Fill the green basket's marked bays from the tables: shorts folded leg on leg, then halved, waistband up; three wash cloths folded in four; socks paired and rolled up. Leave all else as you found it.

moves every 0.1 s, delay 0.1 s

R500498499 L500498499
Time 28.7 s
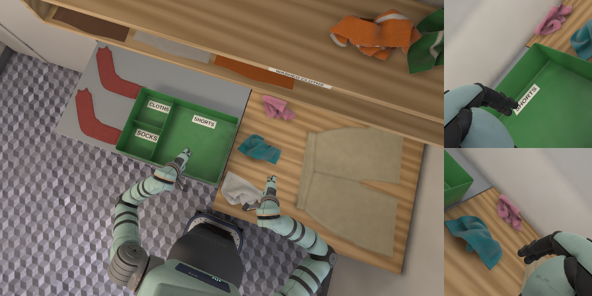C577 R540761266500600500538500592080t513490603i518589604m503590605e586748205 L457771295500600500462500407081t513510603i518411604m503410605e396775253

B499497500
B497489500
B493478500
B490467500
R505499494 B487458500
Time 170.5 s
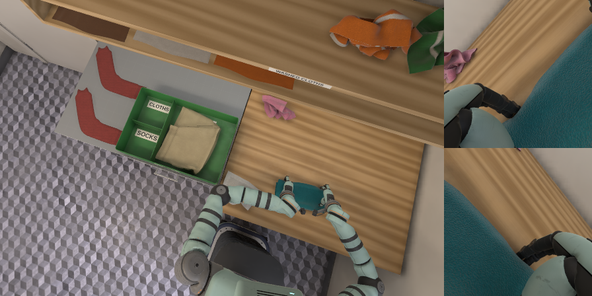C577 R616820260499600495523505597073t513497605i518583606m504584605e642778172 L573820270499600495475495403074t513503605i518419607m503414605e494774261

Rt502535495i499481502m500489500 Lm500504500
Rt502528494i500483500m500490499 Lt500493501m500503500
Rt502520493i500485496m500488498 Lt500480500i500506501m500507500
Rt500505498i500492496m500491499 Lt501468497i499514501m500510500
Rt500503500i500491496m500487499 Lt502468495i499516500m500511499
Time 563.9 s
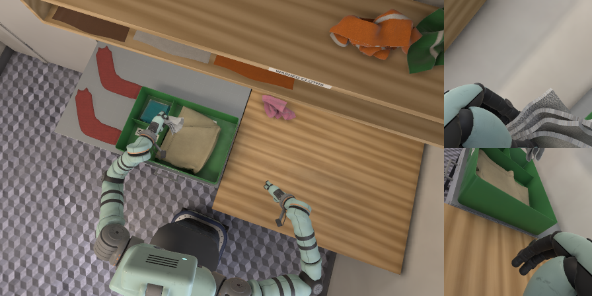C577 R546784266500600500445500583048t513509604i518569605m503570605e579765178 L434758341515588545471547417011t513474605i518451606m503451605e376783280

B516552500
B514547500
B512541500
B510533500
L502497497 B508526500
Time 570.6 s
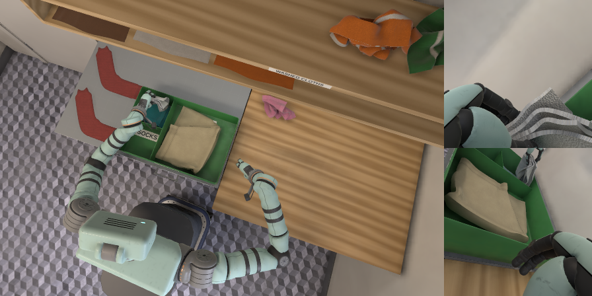C577 R519784288499600500445500583048t513509604i518569605m503570605e549765203 L414788376510588546480547414011t512474605i518451606m503451605e350793297

L497506495500501500500
L497506495499502500500
L497505494498502500500
L497505494498502500500e492499498
L497505493498503500500
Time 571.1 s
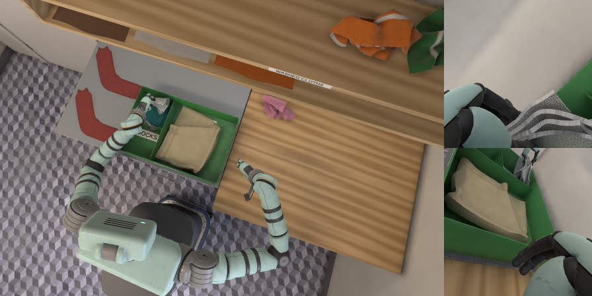C577 R519784288499600500445500583048t513509604i518569605m503570605e549765203 L413792373511589544478546414011t512474605i518451606m503451605e347795294

L496505493497503501500
L496506493497502501500
L496506493496502501500
L496505493496502501500
L496505492496502501500
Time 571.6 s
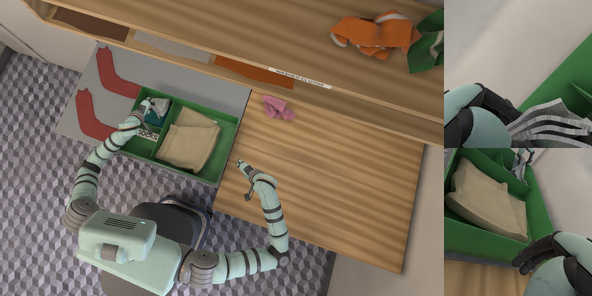C577 R519784288499600500445500583048t513509604i518569605m503570605e549765203 L411796370512591539474541413011t512474605i518451606m503451605e343794293

L496506493495502501500
L497506494495502502500
L498506495495501502500
L498506497495501501500
L499507498495502501500
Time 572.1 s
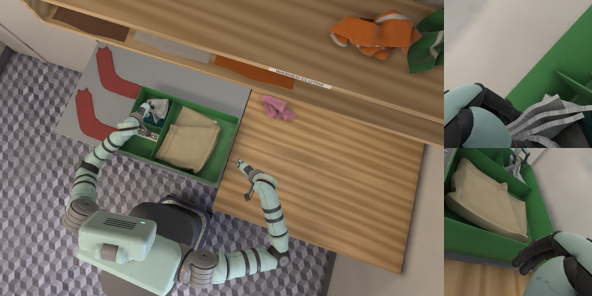C577 R519784288499600500445500583048t513509604i518569605m503570605e549765203 L410801366510595529470531410011t513474605i518451606m503451605e341794292

L499507498495502502500
L499506498495502502500
L499506499496502501500
L499503499498501501500
hold
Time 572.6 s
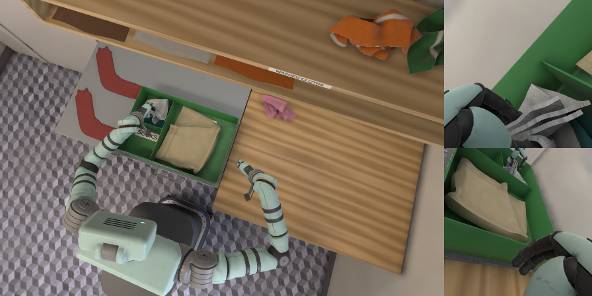C577 R519784288499600500445500583048t513509604i518569605m503570605e549765203 L409805366509597521466523409011t513474605i518451606m503451605e341793293

hold
hold
L498498501
L497499501501501499500
L496499501502502499500
L496499501502503500500
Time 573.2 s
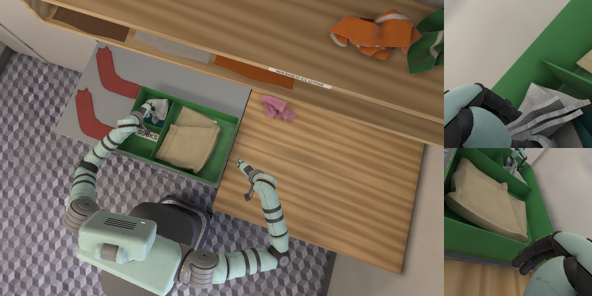C577 R520784288499600500445500583048t513509604i518569605m503570605e549765203 L409805366509597522465524409011t513474605i518451606m503451605e341793293

L497499501502503499500
L497499501502502499500
L497500501502502499500
L497501501502503499500
L498501501502503499500
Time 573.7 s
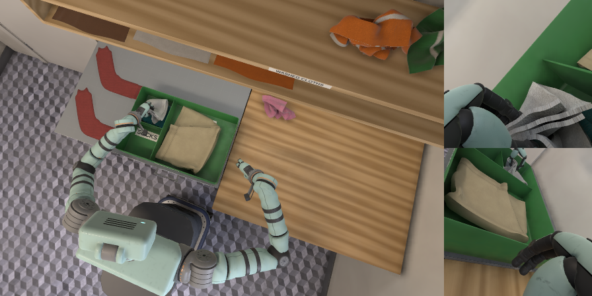C577 R519784288499600500445500583048t513509604i518569605m503570605e549765203 L407806367511596525461527412011t513474605i518451606m503451605e338793292

L498501500502502499500
L499502500502502499500
L499502500502502499500
hold
hold
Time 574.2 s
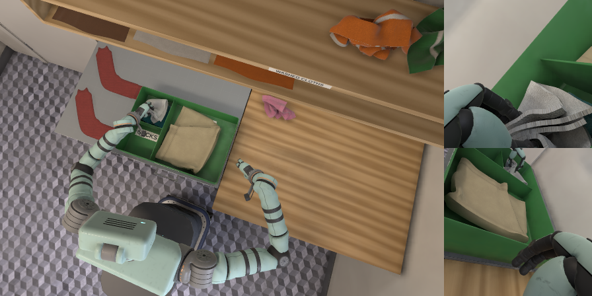C577 R519784288499600500445500583048t513509604i518569605m503570605e549765203 L407807368514595528457531415011t513474605i518451606m503451605e336793290

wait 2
Lt500498499i500500499m501500500
Lt500500499i500497500m500497500
Lt500503500i500494500m500494500
Lt499503500i500494500m500494500
Lt499503500
hold
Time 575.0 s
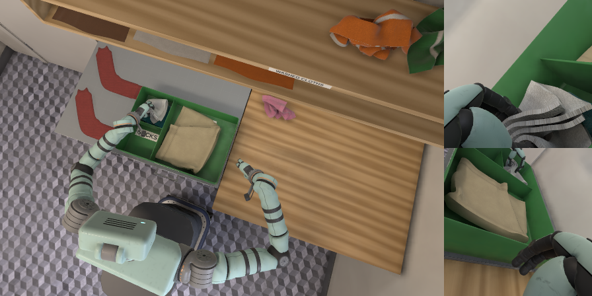C577 R519784288499600500445500583048t513509604i518569605m503570605e549765203 L407807368514595528458531415019t513477605i518445605m503445605e336793290

hold
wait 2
L499497496496500502500
L498495493493500503500
L498494493492500504500t500499500
L498492494492500504500
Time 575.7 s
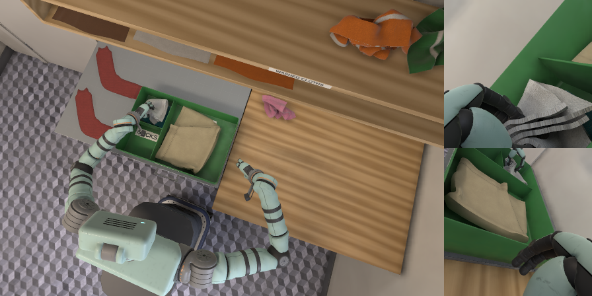C577 R519784288499600500445500583048t513509604i518569605m503570605e549765203 L406807366512597523457525413022t512478605i518443605m503444605e336792291

L499490494493500503500
L499488494494499503500
L499488495494499503500
L499487496494499503500
L499486497495499503500
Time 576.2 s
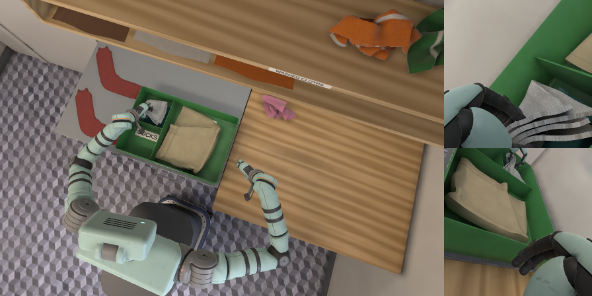C577 R519784288499600500445500583048t513509604i518569605m503570605e549765203 L406802363505599510457511411021t513477605i518443605m503444605e337787297

L499486498
L499486499498499500500
L500486498
L500486498
L499486499499500501500
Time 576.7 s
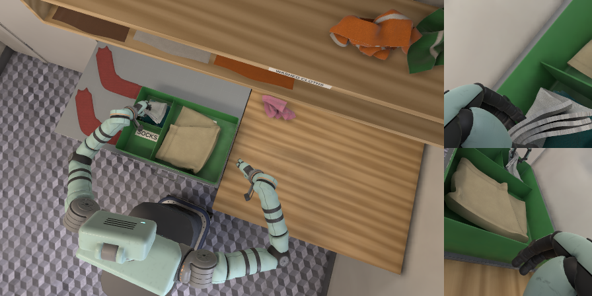C577 R519784288499600500445500583048t513509604i518569605m503570605e549765203 L405795362502600504458505409021t513477605i518443605m503444605e338782301

L499486499500499501500
L500487498
L499487498501500499500
L499487498
L499487498501500499500
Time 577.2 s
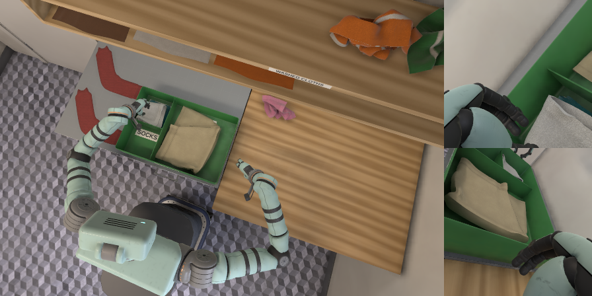C577 R519784288499600500445500583048t513509604i518569605m503570605e549765203 L405789362502600504459505409021t513477605i518443605m503444605e338778303

L499487499502500499500
L499488498
L499489498501500500500
L499489499502500499500
L499490499
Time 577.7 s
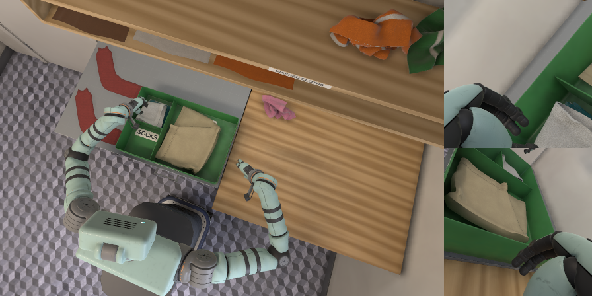C577 R519784288499600500445500583048t513509604i518569605m503570605e549765203 L405783361503600507459507409021t513477605i518443605m503444605e337776304

L499493499
hold
hold
hold
B500498500
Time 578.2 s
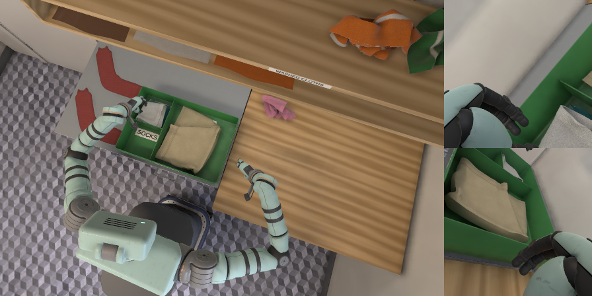C577 R519784288499600500445500583048t513509604i518569605m503570605e549765203 L405780361504600508459509409021t513477605i518443605m503444605e337775305

B500492500
B499483500
B499474500
B498466501
B498458501
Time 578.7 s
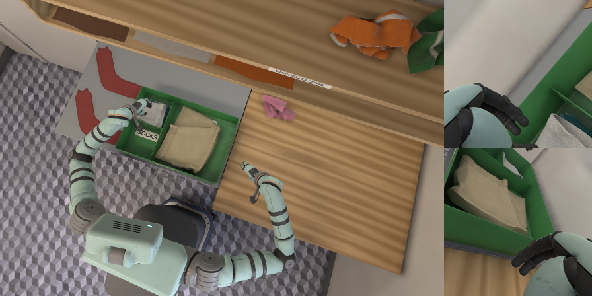C577 R527784284500600500445500583048t513509604i518569605m503570605e555765200 L412780358504600508459509409021t513477605i518443605m503444605e343775302

B498451500
B498446500
B497441501
L501498498 B497437501
B497434500
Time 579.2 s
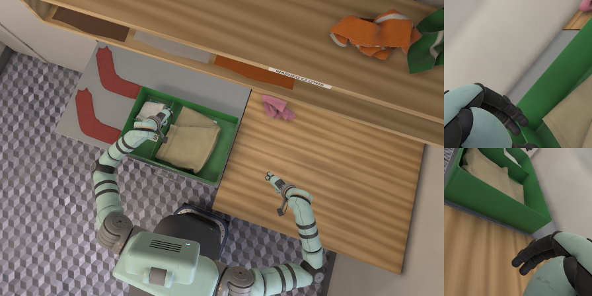C577 R554784272500600500445500583048t513509604i518569605m503570605e581765188 L439781345504600508459509409021t513477605i518443605m503444605e368775290

L501498498 B497433500
B497432501
B497433501
B497435500
B497438500
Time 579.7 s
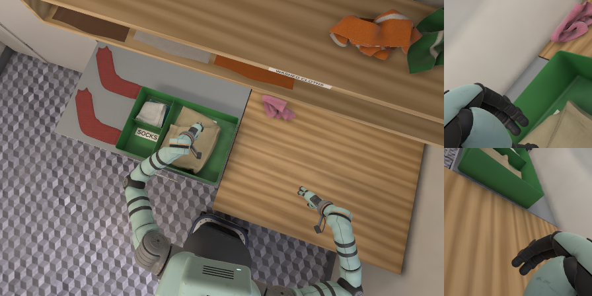C577 R588784256499600500444499583048t513509604i518569605m503570605e615765173 L473780329504600508459509409021t513477605i518443605m503444605e402775274

B497442501
B497448501
B498454500
B499462500
B499469500
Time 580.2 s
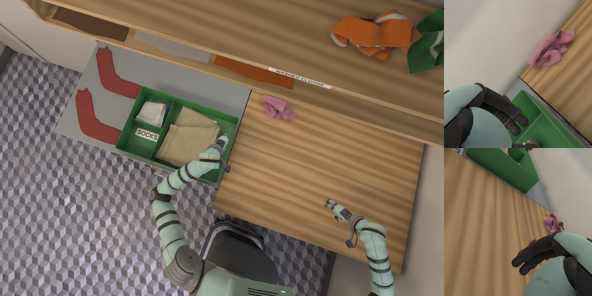C577 R615784243499600500444499583048t513509604i518569605m503570605e643765160 L500780316504600508459509409021t513477605i518443605m503444605e430775260

B499477500
B499486500
B500494500
B508493500
B520486500
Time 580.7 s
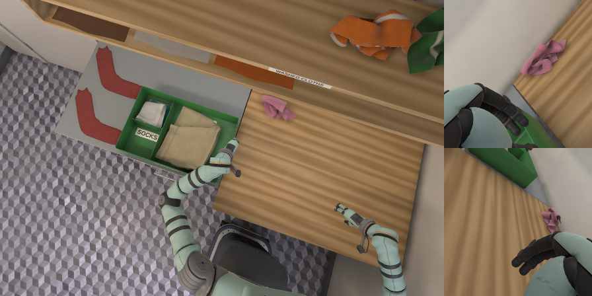C577 R623784240499600500444499583048t513509604i518569605m503570605e653765155 L508780312504600508459509409021t513477605i518443605m503444605e440775256

B529479500
B531477500
B525480500
B513490499
hold
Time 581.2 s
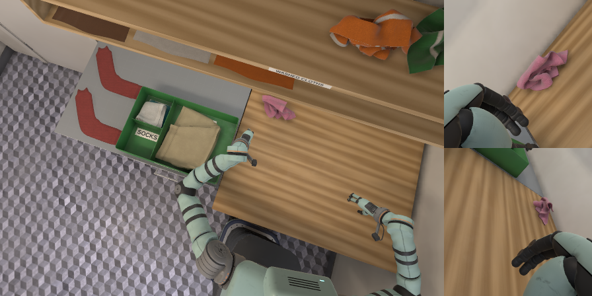C577 R640786250498600500444499583048t513509604i518569605m503570605e667765164 L525781323503600507459508409021t513477605i518443605m503444605e455775265

hold
hold
hold
hold
hold
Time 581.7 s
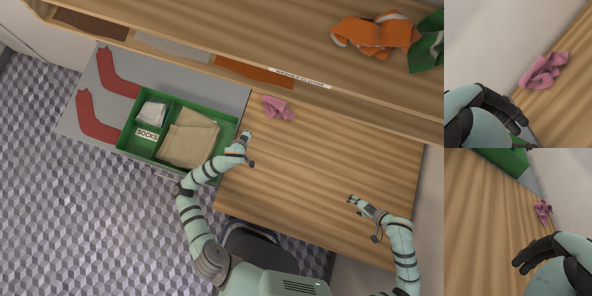C577 R638784249500600500444500583048t513509604i518569605m503570605e668765164 L523780322504600508459509409021t513477605i518443605m503444605e455775265

hold
hold
hold
L507500505503501498500t500501500m500499500
L515503512506501497500t500507500i500494500m500493500
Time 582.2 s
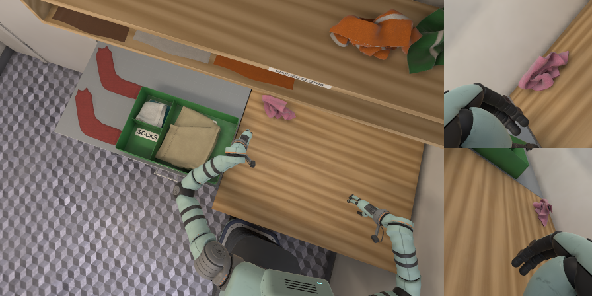C577 R638784249500600500444500583048t513509604i518569605m503570605e668765164 L523780322505600509459510409021t513477605i518443605m503444605e455775265

L518504514508501497500t500512500i500488500m500488500
L518504514509502496500t500511500
L518504515509502495500
L519505516510502495500
L520506516510502495500
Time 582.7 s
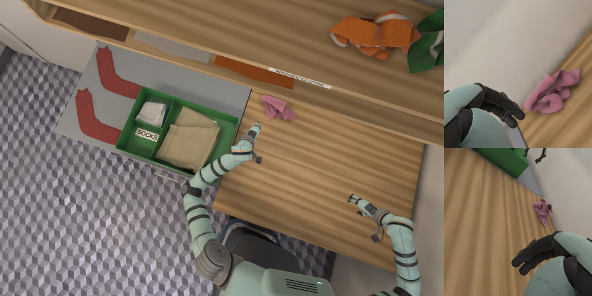C577 R638784249499600500444500583048t513509604i518569605m503570605e668765164 L534783331512597523457526413045t512489605i518432605m503432606e462780265

L520507517510502495500
L520508518510502495500
L519508518510502495500
L519508518510502495500
L519508518510502495500
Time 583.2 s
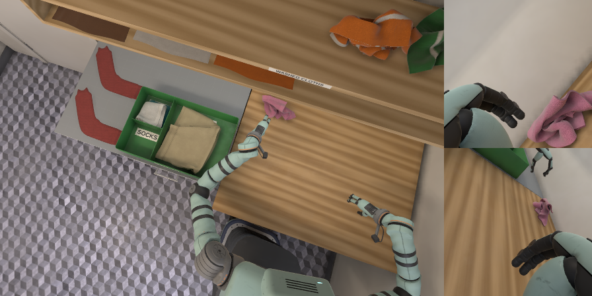C577 R638784249499600500444500583048t513509604i518569605m503570605e668765164 L545788341521590538457543421046t512490605i518431605m503432606e470785264

L519509518509502495500
L518510518509502495500
L517510518508502495500
L517510517507502495500
L516510517507502495500
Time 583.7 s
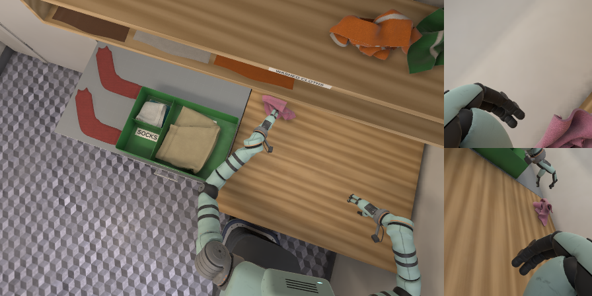C577 R638784249499600500444500583048t513509604i518569605m503570605e668765164 L557794353531580552459560432046t512490605i518431605m503432606e480787265

L515511516507502496500
L514512515506501496500
L513509514505501496500
L507504507504501498500
hold
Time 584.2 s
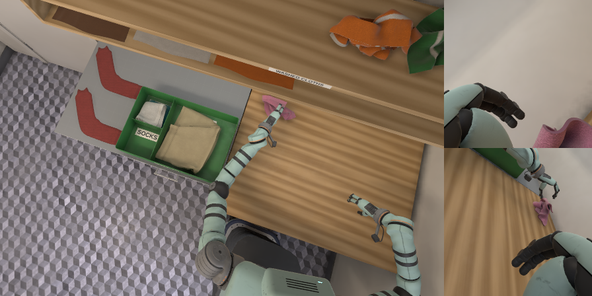C577 R638784249499600500444500583048t513509604i518569605m503570605e668765164 L566800362538571559462570440046t512490605i518431605m503432606e491786266

hold
hold
L501502502
L503505505
L504506507
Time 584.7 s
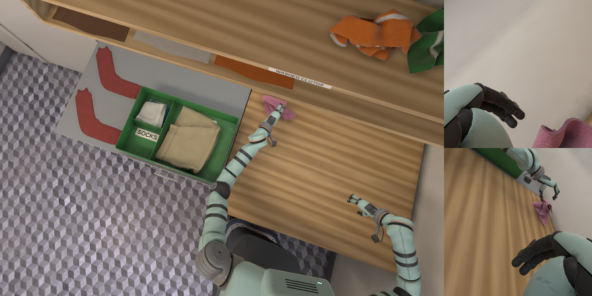C577 R638784249499600500444500583048t513509604i518569605m503570605e668765164 L566801363538571560462571441046t512490605i518431605m503432606e493786266

L504505507
L504505507
L504506507
L504505506
L503504505
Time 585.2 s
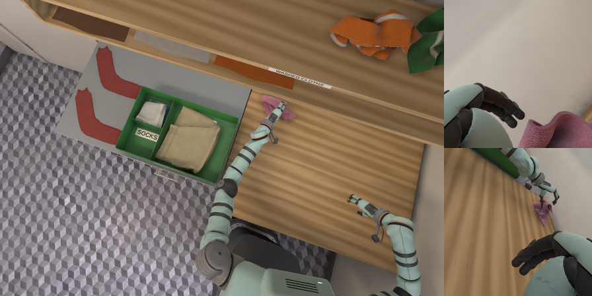C577 R638784249499600500444500583048t513509604i518569605m503570605e668765164 L569805367538571560462571441046t512490605i518431605m503432606e501781268

L501502502
hold
hold
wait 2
L498497498
hold
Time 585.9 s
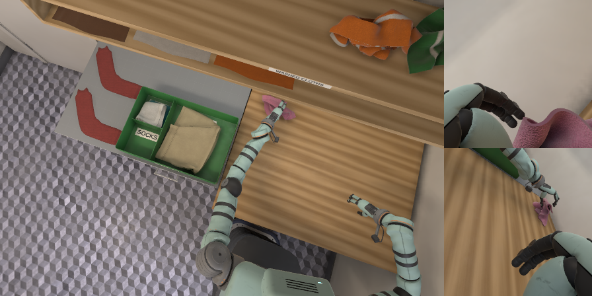C577 R638784249499600500444500583048t513509604i518569605m503570605e668765164 L570807369538571560462571441046t512490605i518431605m503432606e505778268

hold
hold
Lt500492500i499506500m500506500
Lt500487500i499511500m500512500
Lt500486500i500512500m500512500
Lt500488500i500513500m500513500
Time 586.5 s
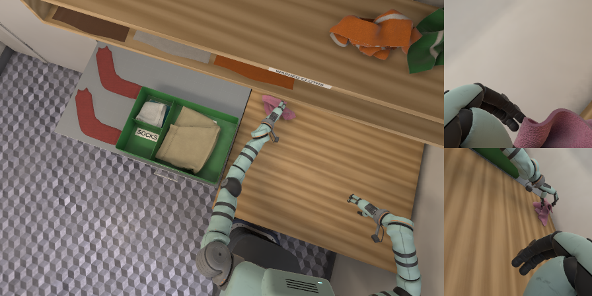C577 R638784249499600500444499583048t513509604i518569605m503570605e668765164 L570806369538571560462571441029t512481605i517439606m503440606e505778268

Lt501494499i500506499m500503499
Lt502483494i499512496m500507497
Lt503473488i499517493m500510496
Lt503474487i499517493m500511496
Lt503478489
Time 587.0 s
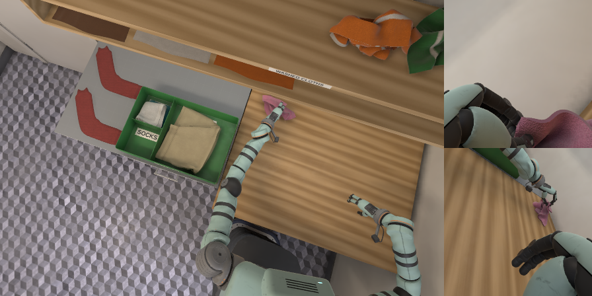C577 R638784249499600500444499583048t513509604i518569605m503570605e668765164 L570806369538571560462571441002t513466602i517451604m503451603e505778268

Li501516493
Lt504477489i502517493m501506498
hold
Lt503478489
Lt503480491i502516494
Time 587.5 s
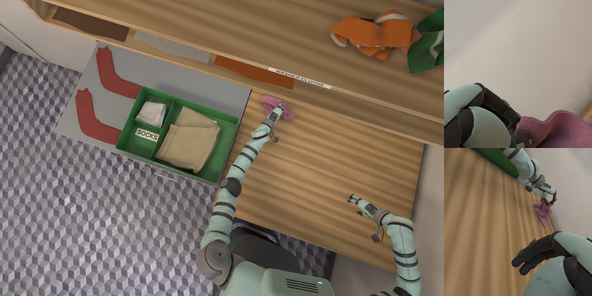C577 R638784249499600500444499583048t513509604i518569605m503570605e668765164 L570806369538571560462571441000t512465603i515451604m503454603e505778268

Lt503482491i502515494
Lt502484493i501514495m500504498
Lt501486494i499512496m500504499
Lt500489496i499510497m500503500
Rt500503500i500498500m500498500 L498496497t500491497i499508498m500502500
R499494500t500509500i500492500m500492500 L499487496t499493498i499507498m500501500
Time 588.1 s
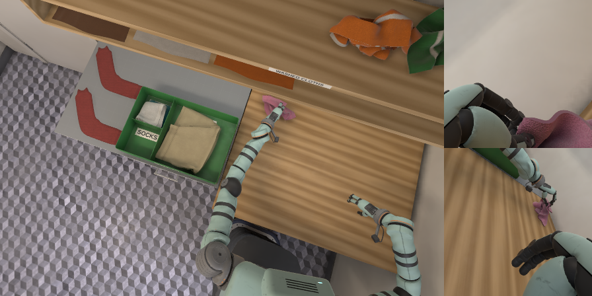C577 R638784249499600500444499583048t513509604i518569605m503570605e668765164 L570806369538571560462571441001t514467604i518452605m503455604e505778268

R498490502t500503500i500498500m500499500 L499476495t499495499i499505499
R498488503t500512498i500493499m500497499 L499471493t499496499i499504499m501500500
R498487503t500503500i500496500m500496500 L500470491t499497499i500504499
R498486504501502502500t500503500i500495500 L500470491499501499500t499498499i500503499
R498486505501504504500t500501501m500496501 L501470490
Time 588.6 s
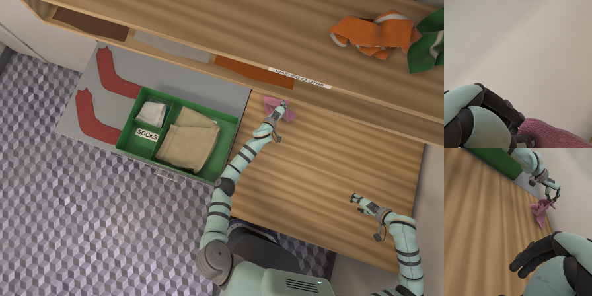C577 R638779251499600500445499583031t513519604i518561605m503563605e669762166 L570793366538571559462571441002t514468604i518452606m504454605e498780269

R498485505502506506500t500505499i500496499m500498499 L501470489498502499500t499498500
R498483506503508509500t501517496i499489497m500494498 L501470488497503498500i500502499
R497481507504510511500t500501500i500499500m500499500 L502470486497504497500m499500500e488488507
R496481508504510511500t500506499i500496500m500497500 L503470484497504497500t500499499e489488507
R496481509504510510500t499492502i500505502m500501501 L504471483497504498500
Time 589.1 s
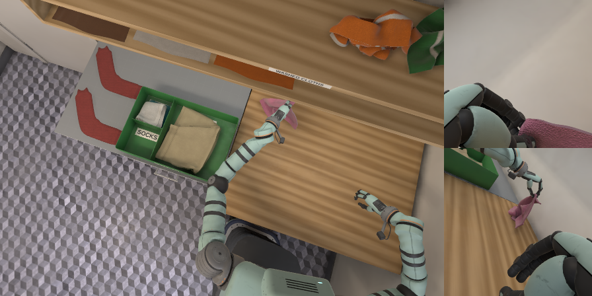C577 R636770255484598506459487590017t513527603i517555604m503558605e669761167 L572777359544572554461569439003t513468605i518452605m503454605e491776272

R496481509503511511500i500504501 L504472482497504498500
R496481509503511511500 L505472480497504497500t500498500
R497482509504511511500 L505473479497503497500i500501500
R496482509504510511500e497506508 L506474478495504497500
R497483509503508510500 L508474477493505496500
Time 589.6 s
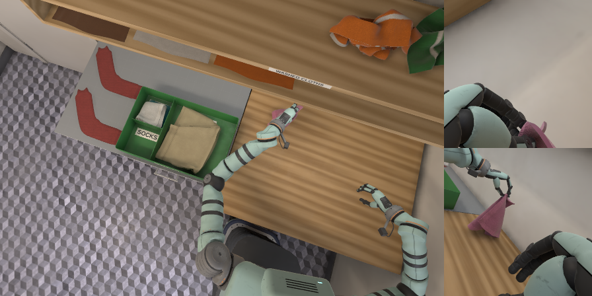C577 R634760261466592518482475595025t512521604i518559605m503558605e669761168 L575763348550573546460567437003t513469605i518452605m503454605e487773274

R497484509502507509500 L508475476492504496500
R497483509502508509500 L509475473492504496500
R497483509502508509500 L511475471492505496500
R497484509502507509500 L512477470492505496500
R497485509502507509500 L513479469492505496500
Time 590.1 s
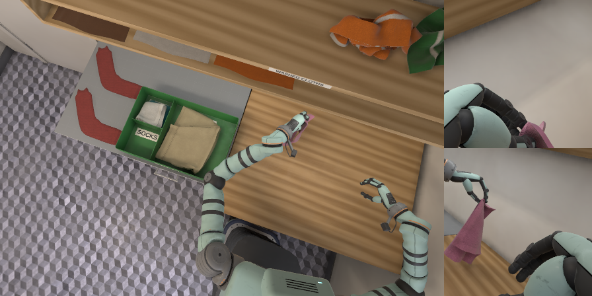C577 R633752267453584527501470595025t512520604i518559605m503558605e668761171 L581750334559575530459560431003t513469605i518452605m503454605e488769275

R497486509501507509500 L513482469492504496500
R496487509501507509500 L512486469492504496500
R495489508502507508500 L512489470492504496500
R494490508503506508500 L511491471491503496500
R494490508504506507500 L511493470490502496500
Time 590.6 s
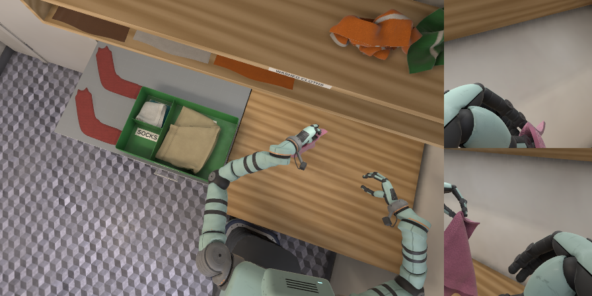C577 R631745272444574536519469593025t512520604i518559605m503558605e668761175 L589742316566573514458552425003t513469605i518452605m503454605e492767276

R494491507504506507500 L511495471490501496500
R493491507504505507500 L512495472491501496500
R492492508503505506500 L511496472491501496500
R492493507503505506500 L511497472491502496500
R492494506503505506500 L510497474491501497500
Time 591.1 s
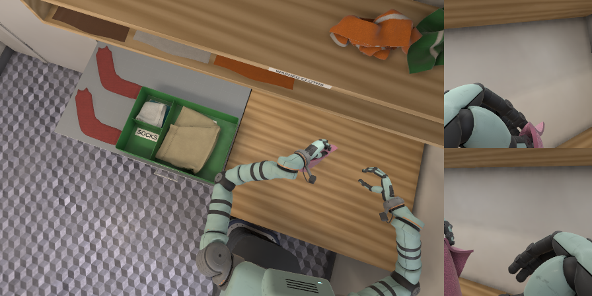C577 R628741277439565546531467589025t512520604i518559605m503558605e666763178 L595741302571570501460542418003t513469605i518452605m503454605e498769274

R492495506503505505500 L509497476492501497500
R495496504502503503500 L505498484495501498500
L501499494
hold
R498499499
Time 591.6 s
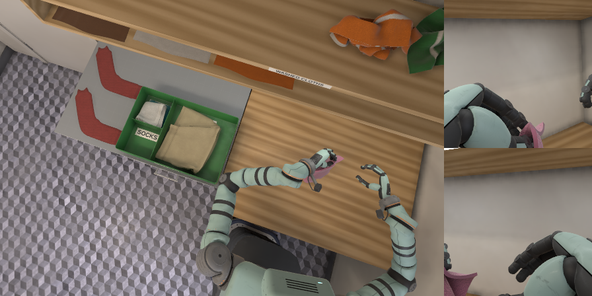C577 R626739280438558552540466585025t512520604i518559605m503558605e665765181 L600740292574567492460534415003t512469605i518452605m503454605e503770273

hold
hold
hold
L499499500
hold
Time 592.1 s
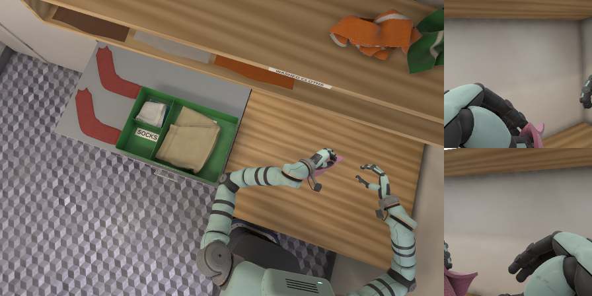C577 R625739280438558552540466585025t512520604i518559605m503558605e665765181 L600740292574567492460534415003t512469605i518452605m503454605e503770273

hold
hold
hold
B495502500
B484505500
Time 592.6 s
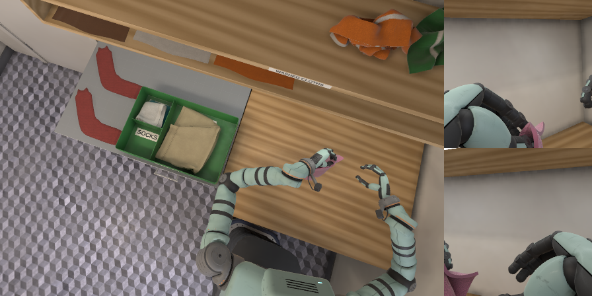C577 R625739280438558552540466585025t512520604i518559605m503558605e665765181 L600740292574567492460534415003t512469605i518452605m503454605e503770273

B471510500
L494494494501500499500 B459514499
R494494494 B451517499
B447519499
B447519499
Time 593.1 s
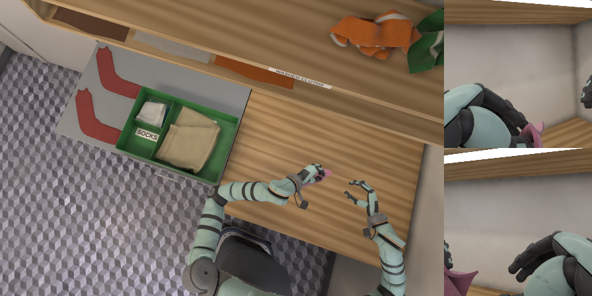C577 R611739263438558552540466585025t512520604i518559605m503558605e653765166 L585740275574566492460535415003t512469605i518452605m503454605e491770259

B451517500
B460514500
B471510500
B484505500
hold
